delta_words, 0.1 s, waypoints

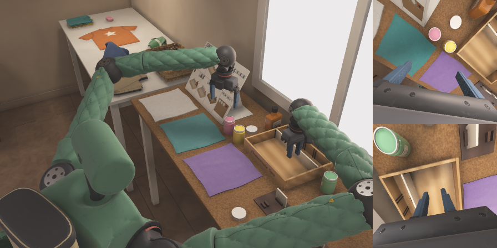R 390 940 1070, 0 100 1, -91 0 -41, 30. L 130 827 1304, 0 100 0, 76 0 -65, 110. Base. Camera 1057, -2 59 81, 100 4 0

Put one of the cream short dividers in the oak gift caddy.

R left 29 down 1 near 61 cw 1 L right 0 tipaway 0 B500500500
